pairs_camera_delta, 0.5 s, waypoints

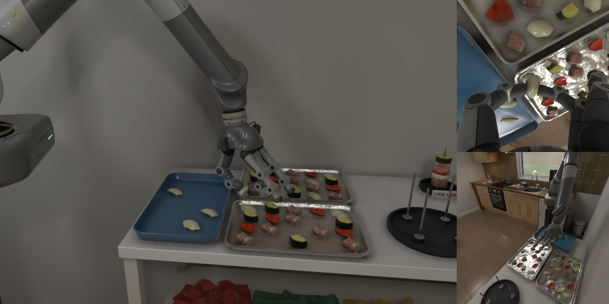R 46 96 980, 16 96 23, 79 1 -62, 18, tips 0 -23 158, 30 109 169, 0 19 160, -30 108 169. Base. Camera 491, -1 -94 -35

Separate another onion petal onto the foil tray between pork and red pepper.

position x=+101 y=+19 z=-44 rotation rx=+0.1 ry=-42.5 rz=-16.3 grip=-15 thumb thumb_x=+0 thumb_y=+2 thumb_z=-1 index index_x=+0 index_y=+0 index_z=+0 middle middle_x=+0 middle_y=-2 middle_z=-1 ring ring_x=+0 ring_y=+0 ring_z=+0 | base forward=+0 left=+0 turn_left=+0.0
